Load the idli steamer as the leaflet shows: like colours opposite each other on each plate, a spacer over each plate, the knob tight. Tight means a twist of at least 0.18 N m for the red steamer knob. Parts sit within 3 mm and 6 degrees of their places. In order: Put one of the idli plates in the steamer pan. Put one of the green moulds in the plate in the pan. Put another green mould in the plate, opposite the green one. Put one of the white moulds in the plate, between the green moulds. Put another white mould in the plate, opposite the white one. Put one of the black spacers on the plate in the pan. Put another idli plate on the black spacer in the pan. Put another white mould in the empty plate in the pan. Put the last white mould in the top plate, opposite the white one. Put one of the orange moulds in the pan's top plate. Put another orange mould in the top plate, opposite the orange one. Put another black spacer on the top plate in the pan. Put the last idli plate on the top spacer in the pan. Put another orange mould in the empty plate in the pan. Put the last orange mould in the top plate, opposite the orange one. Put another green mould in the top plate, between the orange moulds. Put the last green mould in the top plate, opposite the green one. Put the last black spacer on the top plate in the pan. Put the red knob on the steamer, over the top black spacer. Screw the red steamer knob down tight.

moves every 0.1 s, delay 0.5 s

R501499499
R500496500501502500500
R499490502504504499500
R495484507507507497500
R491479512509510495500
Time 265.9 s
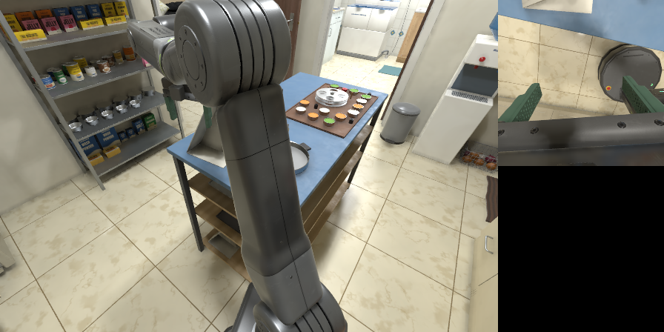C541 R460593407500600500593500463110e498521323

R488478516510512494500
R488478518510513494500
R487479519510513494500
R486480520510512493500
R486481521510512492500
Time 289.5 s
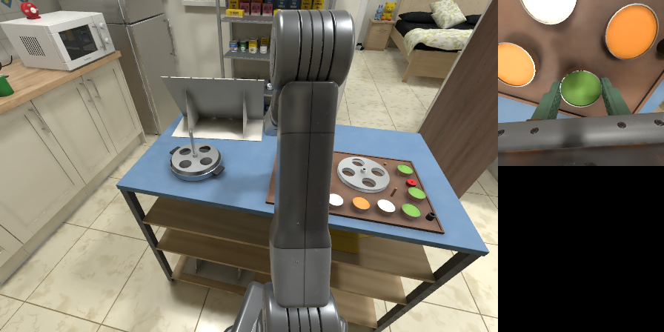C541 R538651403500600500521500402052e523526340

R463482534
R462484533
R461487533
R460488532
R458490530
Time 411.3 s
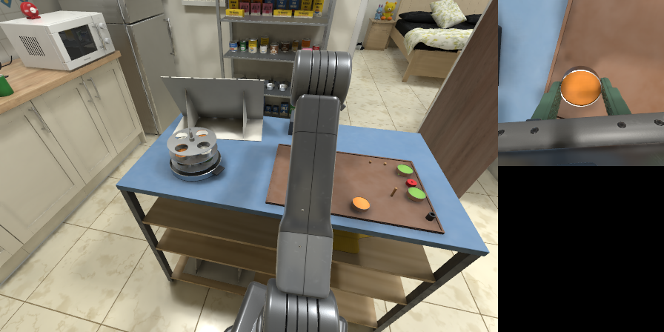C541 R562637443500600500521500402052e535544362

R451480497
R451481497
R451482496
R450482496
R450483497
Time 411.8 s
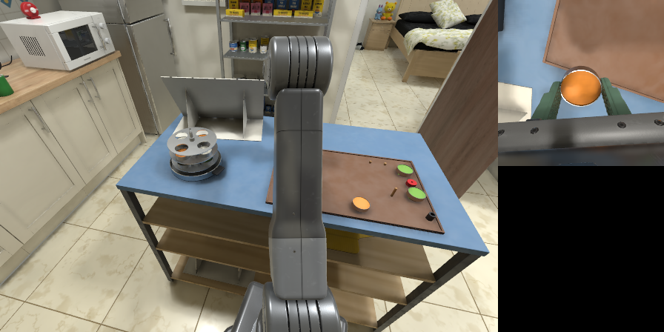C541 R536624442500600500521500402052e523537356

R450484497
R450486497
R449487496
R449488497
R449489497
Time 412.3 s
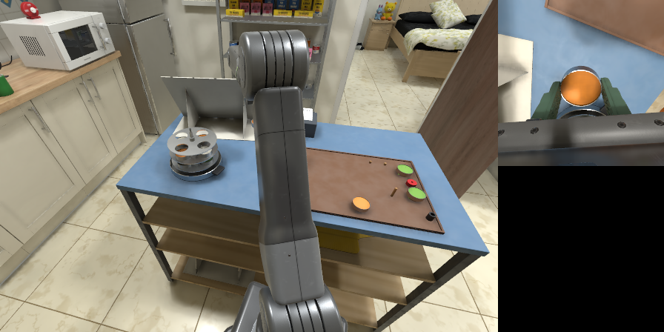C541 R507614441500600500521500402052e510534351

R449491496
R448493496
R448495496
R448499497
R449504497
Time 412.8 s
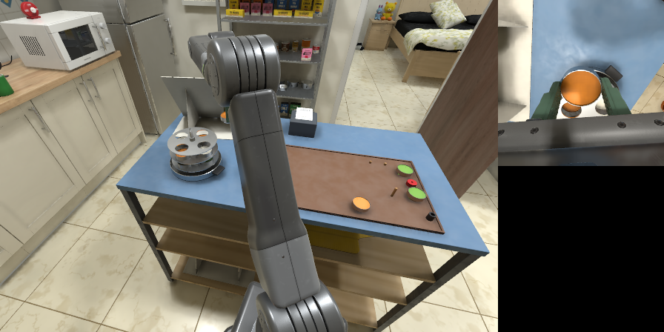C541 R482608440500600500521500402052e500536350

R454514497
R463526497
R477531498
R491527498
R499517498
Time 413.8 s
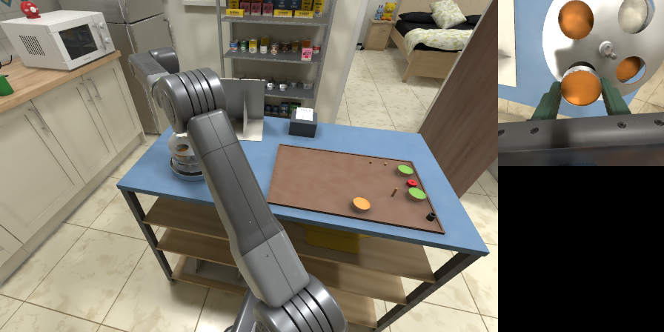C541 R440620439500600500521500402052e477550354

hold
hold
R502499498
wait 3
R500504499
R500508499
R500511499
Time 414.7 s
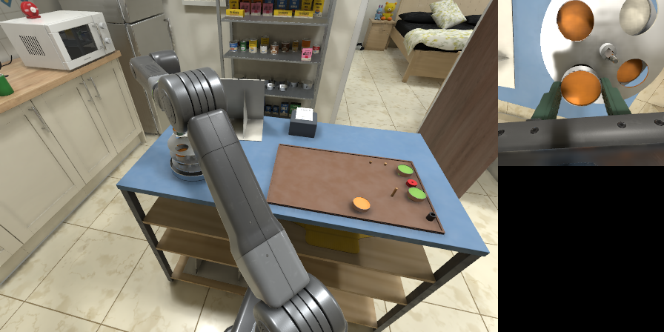C541 R440620439500600500521500402052e478550354

R500510499501500500511
hold
R501500498500500500500
R501499498
hold
hold
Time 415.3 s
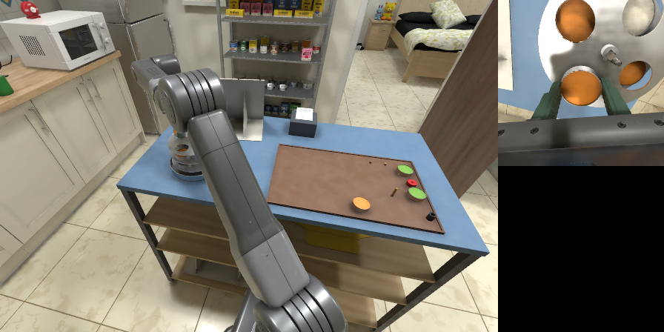C541 R440624439500600500521500402052e477551355

hold
hold
R501488499
R502476499
R508464496
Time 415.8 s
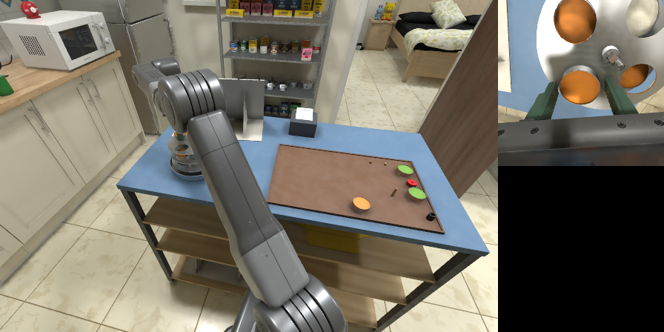C541 R440625439500600500521500402063e477551355

R517460491
R532467486
R544481481
R550491479
R550496478
R550500479
R550503479
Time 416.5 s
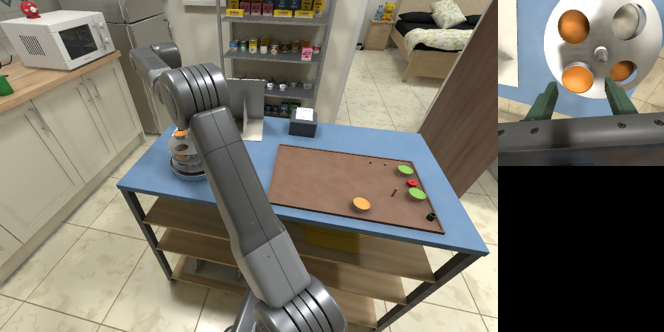C541 R443612437500600500521500402063e480546352

R550505479
R551506478500500500503
R551507478
R550507479500500499500
R549508479
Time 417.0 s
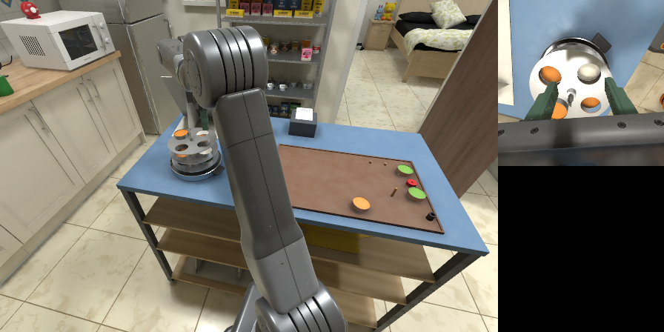C541 R468607427500600500521500402063e496530340

R549509479
R550510479
R550511479
R549512479
R549512480
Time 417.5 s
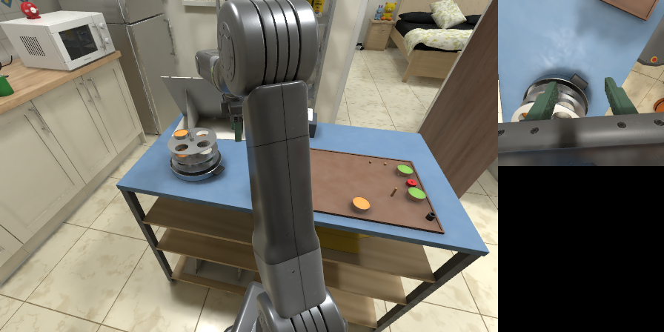C541 R495611416500600500521500402063e509522329

R549512480
R549513479
R549513479
R549514480
R548515480
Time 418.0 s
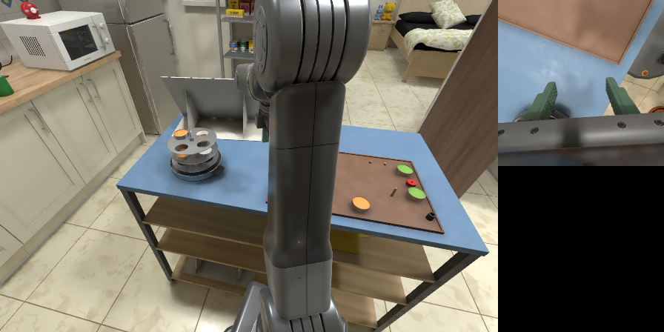C541 R522618405500600500521500402066e518518322

R548516480
R548516480
R548516480
R547517480
R547518480
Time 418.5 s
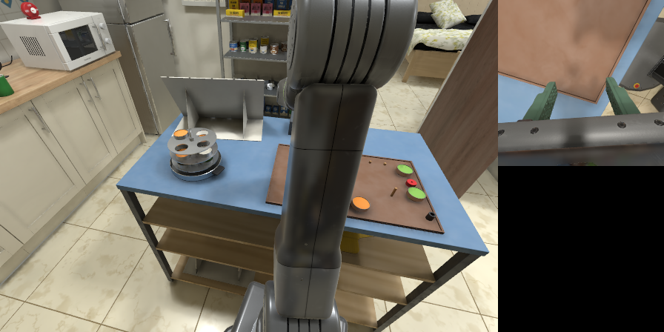C541 R548625394500600500521500402066e526517319

R546519481
R543520483
R532518487
R520515491
R509508496
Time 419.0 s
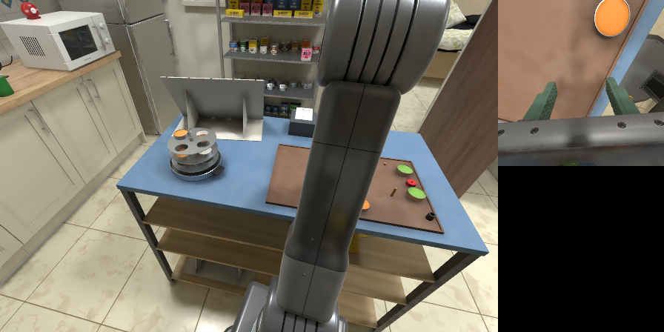C541 R574634384500600500521500402066e536518321

hold
hold
R499499499
hold
hold
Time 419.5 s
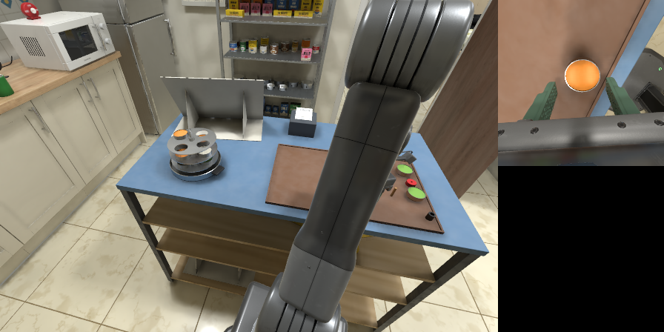C541 R593644376500600500521500402066e546522326

R499500500
R498500500
hold
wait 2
R499507499
R499514499
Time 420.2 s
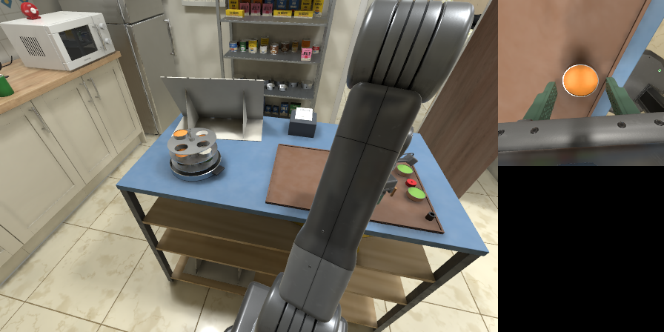C541 R594645375500600500521500402066e547522327

R500516500
R500513500
R500507499
R499502499
hold
R499499499500500500460
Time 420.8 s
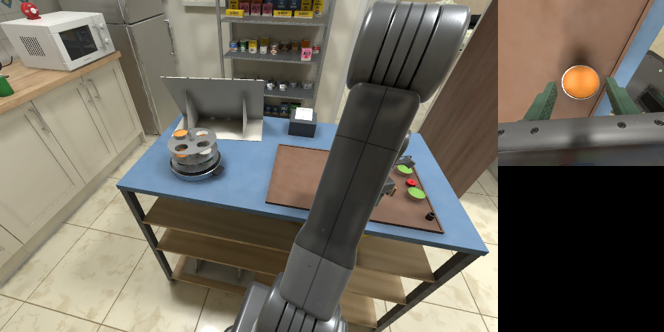C541 R593648375500600500521500402066e548523329

R499499499500500500460
R500499499500500500460
hold
R500500499500500500460
R499500499500500500490
R499498500500500500490
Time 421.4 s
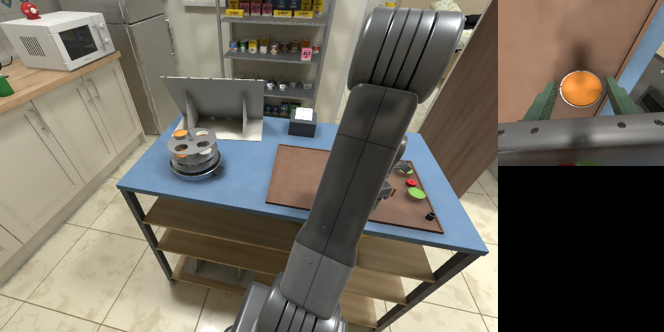C541 R593652375500600500521500402066e549525331

R496490501500500500490
R491480502
R478473506
R466471512
R457474515
R454477516
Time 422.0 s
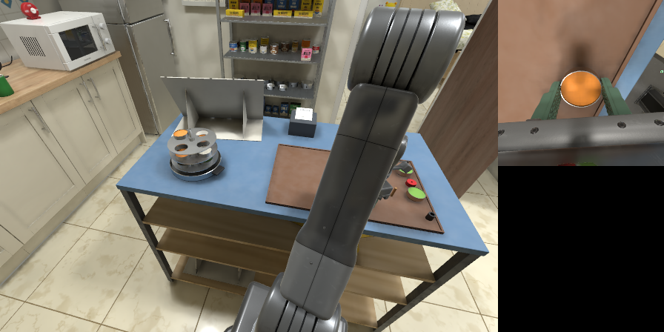C541 R593651376500600500521500402052e548524330

R452481516
R452483517
R451484518
R451486517
R451487517
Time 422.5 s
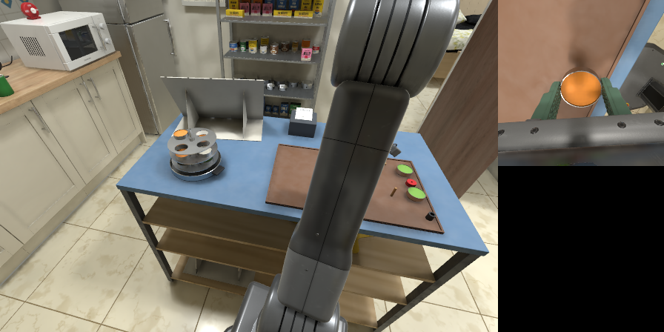C541 R578638381501600500521500402052e536519322

R451488517
R450488518
R450489518
R451490518
R451491517
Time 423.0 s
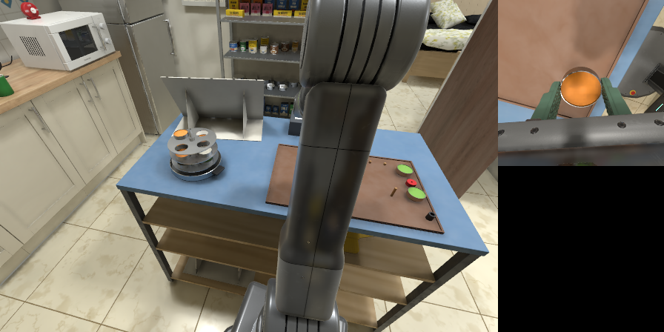C541 R552629391501600500521500402052e526517320

R450492517
R450492518
R451492518
R451493517
R450494517
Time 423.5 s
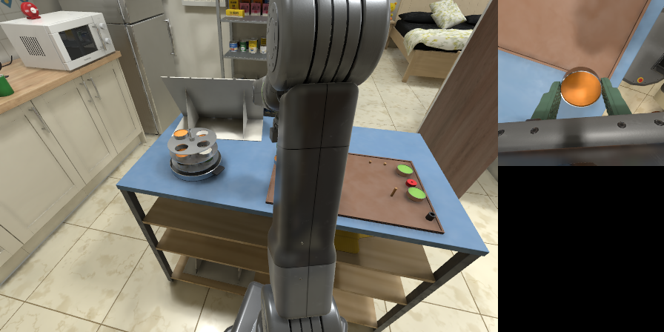C541 R528624400501600500521500402052e520517321

R450494517
R451495518
R451496517
R451498517
R454500516
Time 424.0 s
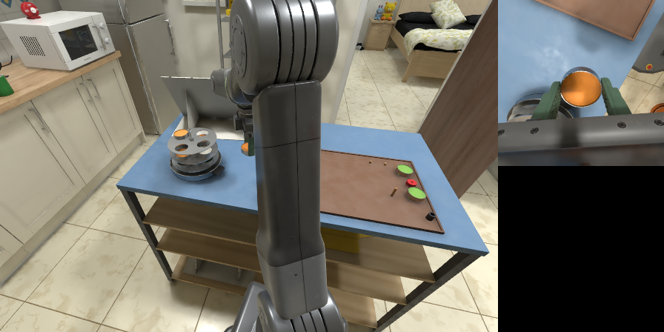C541 R501620410500600500521500402052e510521327

R465504512
R478506507
R490504503
hold
hold
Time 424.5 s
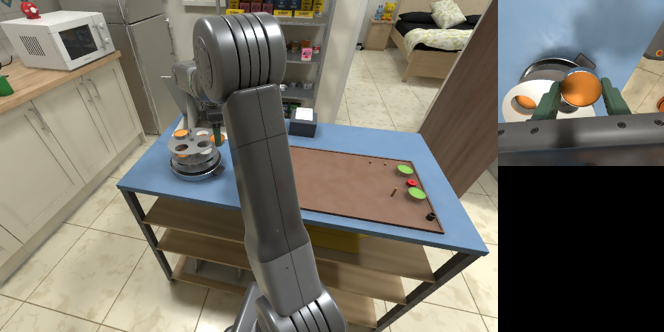C541 R474618420500600500521499402052e498528336

hold
hold
hold
R502498498
hold
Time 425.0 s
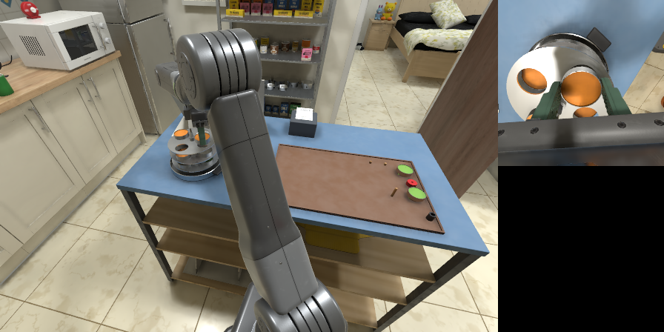C541 R463620424500600500521500402052e492532341

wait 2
R501505499
R501510499
R501511499
R501509500501500500511
R501506499
R500502498500500500500
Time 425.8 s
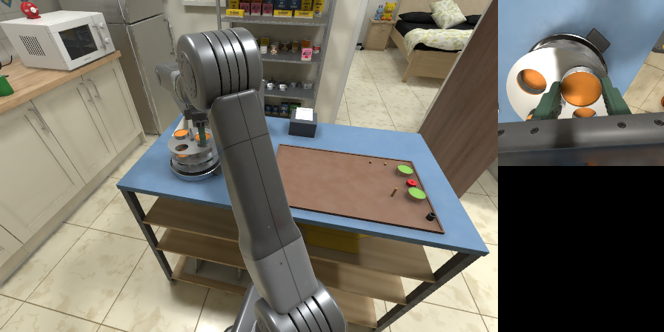C541 R463620424500600500521500402052e492532341

R500499499
hold
hold
hold
R506490498
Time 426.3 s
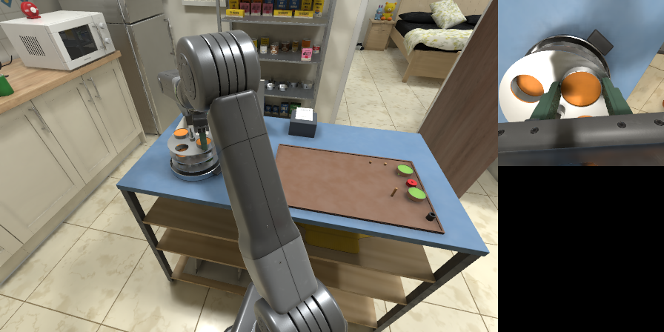C541 R463626424500600500521500402063e491533342

R514481496
R530479492
R545483490500499500500
R553488489
R555493488
R555497487500499500500
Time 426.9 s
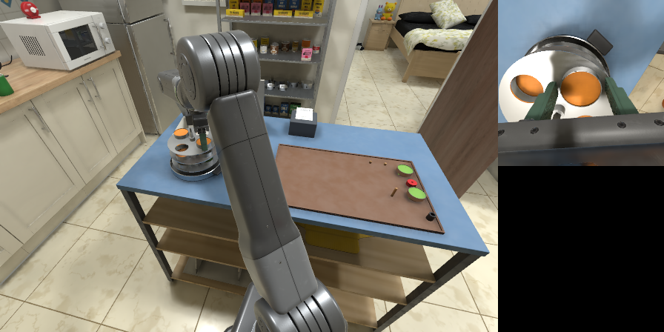C541 R464624424500600500521500402063e492533342

R555499487
R555500488
R556501488
R556502488500499499500
R555503487500499499503
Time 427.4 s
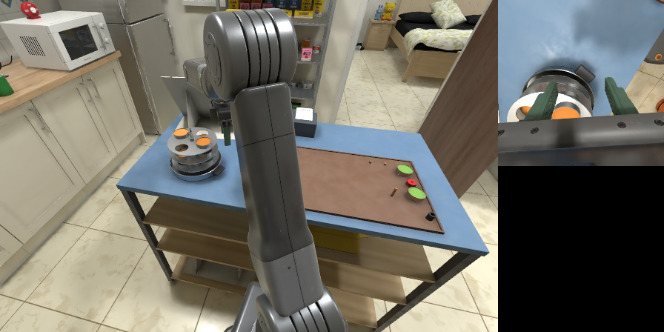C541 R487617419500600500522500402063e504525334

R555503487
R555504488500499500500
R555505488
R555505488
R555505488500499499500
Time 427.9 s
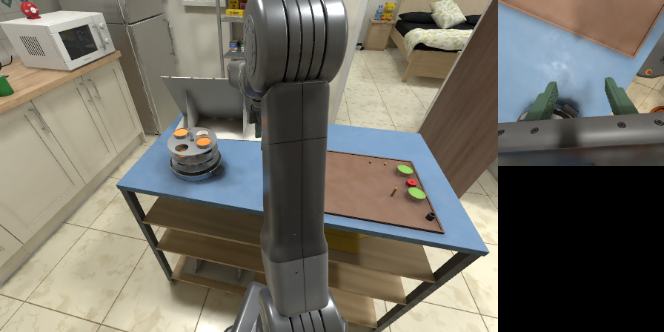C541 R516617413500600500523500403063e516520328

R555506488
R555507488
R554507488
R554508488500499499500
R554508488
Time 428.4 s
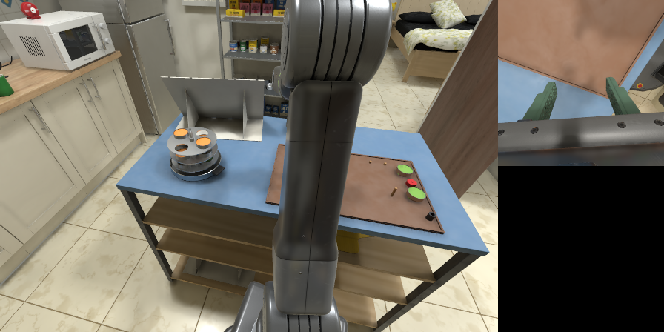C541 R546620407499600500524501403066e526519326

R554509488
R554510488500499500500
R554510488
R553510488
R553511488500499499500
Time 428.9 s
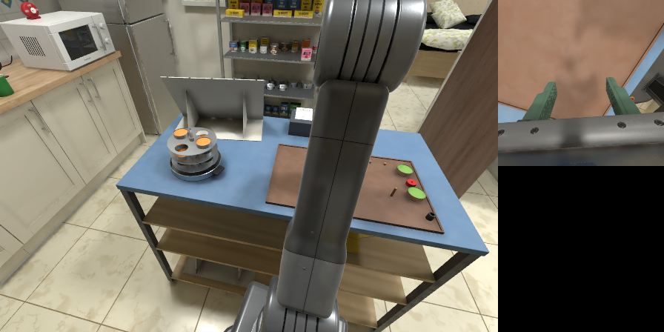C541 R578625400500600500526500403066e539522329

R553512489
R553513489
R552514489
R550517488500499499500
R546519489
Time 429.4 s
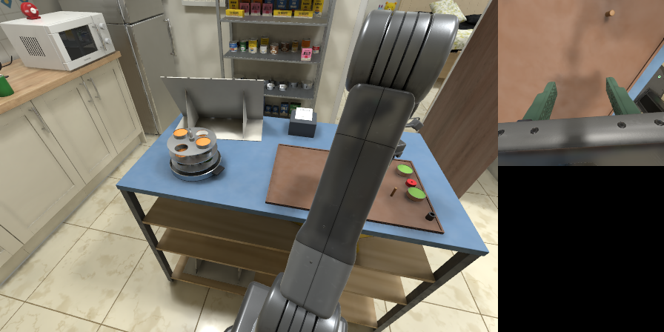C541 R605630394499600500527501404066e551526333

R534519492
R520516496
R508509498
hold
hold
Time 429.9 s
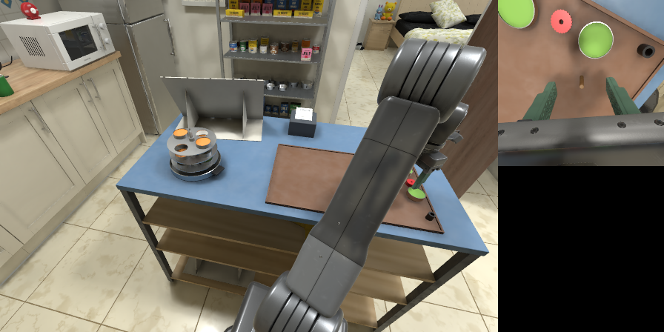C541 R633638388499600500529500404066e568536338

hold
hold
hold
R498499500
R497499501
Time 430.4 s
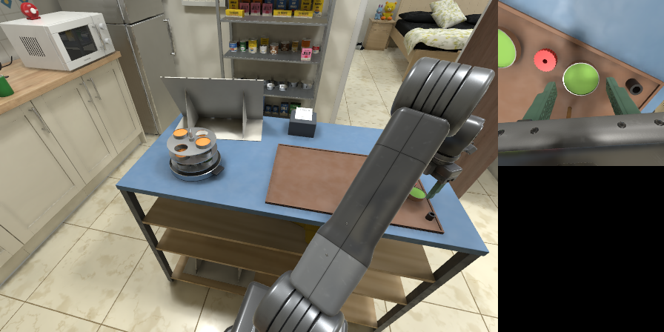C541 R644645386500600500529500404066e576542340

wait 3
R501506499
R502514499
R501516499
R499513499
R499507499
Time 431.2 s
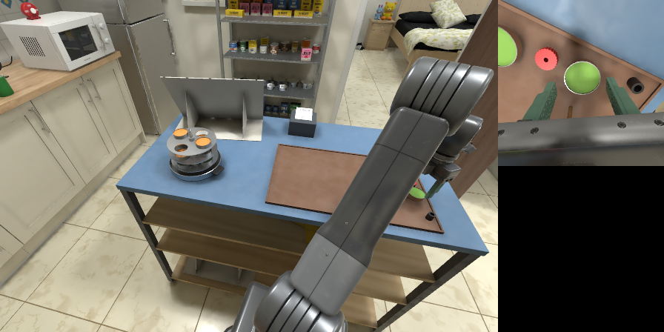C541 R643645386500600500529500404066e576542340

hold
hold
R499499500500500500460
R499499500500500500460
R499499499500500500460
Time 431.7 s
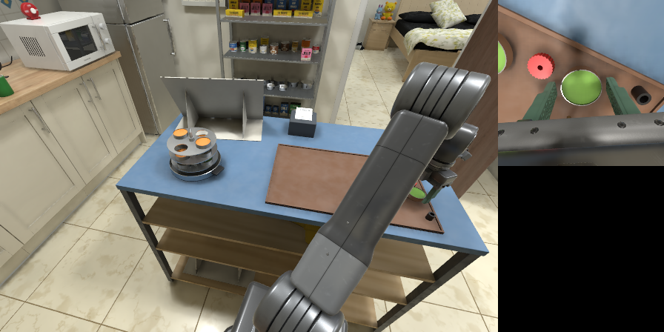C541 R644652386500600500529500404066e578545342

R499499499500500500460
R499497499500500500490
R499488500500500500490
R496477500500500500490
R485468501
R471463502
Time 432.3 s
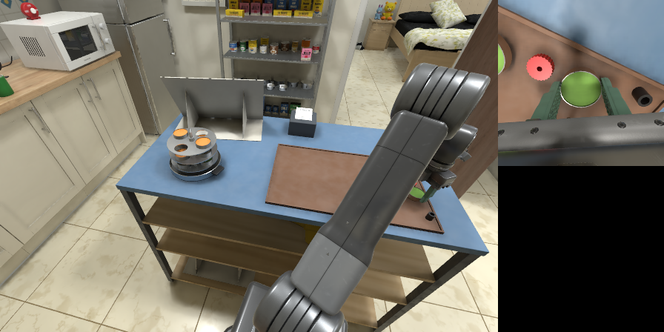C541 R644652386500600500529500404052e578545342

R460466504
R453473504500501500500
R449479505
R448482505
R448484505
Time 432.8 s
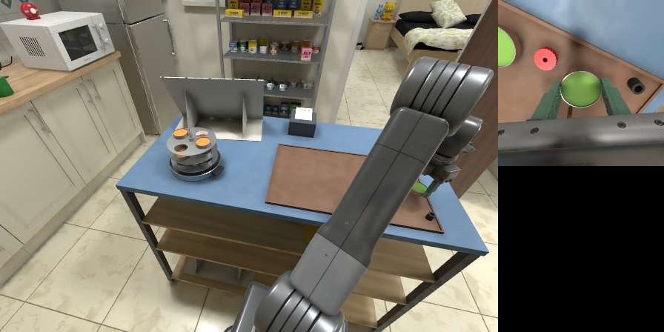C541 R640642386500600500529500404052e571538338

R447485505500501500500
R447486506
R447488506500501501500
R447489506
R447489506
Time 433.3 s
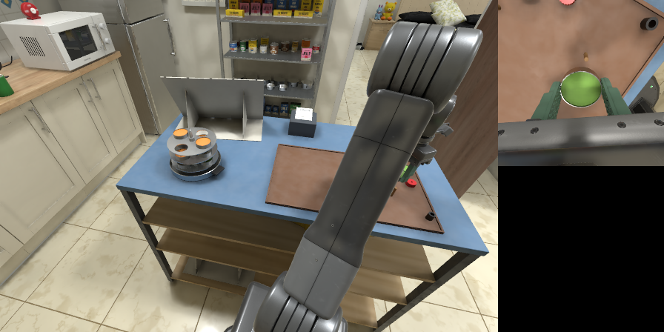C541 R618630389500600500528500404052e557528333

R447490505
R447491505500501500500
R447491506
R446491506
R447492506
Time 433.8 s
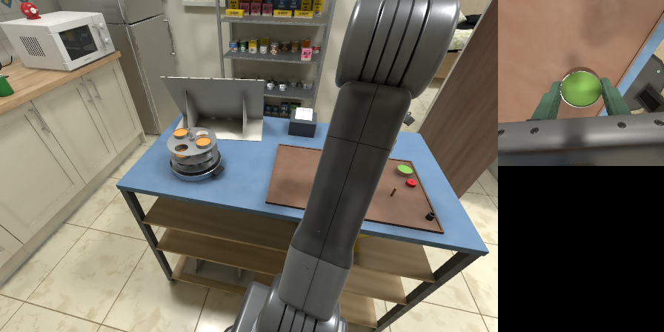C541 R589623393500600500527500404052e541521326

R447493506500501501500
R447493507
R447493507
R447494507
R447495507500501501500
